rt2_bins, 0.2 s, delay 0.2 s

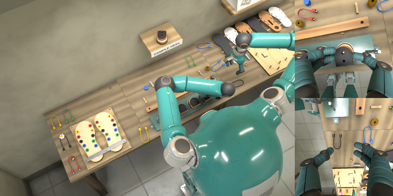R 375 -297 144, 0 -2 -100, 100 2 0, 51, tips 0 -35 145, 12 33 147, -12 33 147. L 348 -123 64, 48 4 -87, -19 -97 -15, 36, tips 0 27 129, 12 -25 130, -12 -28 131. Base. Camera -216 453 1475, 44 -17 -88, -46 -88 -6

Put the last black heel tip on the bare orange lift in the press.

0 128 128 128 128 128 128 151 128 128 128 128 128 128 128 128 128 129 128 124 131 128 128 188 128 128 128 128 128 128 128 128 128 128 128 128
